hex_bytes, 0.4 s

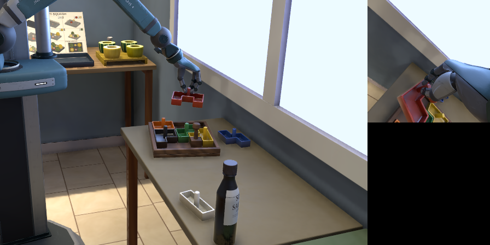R 36 491 1664, 1 100 1, 96 -2 29, 5, tips 16 36 123, 24 55 125, 6 57 125. Base. Camera 647, 1 35 94, 100 -4 0

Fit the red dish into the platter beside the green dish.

77D7DF8807FA726712FFF7EF7F48038008008008008008008088007FF
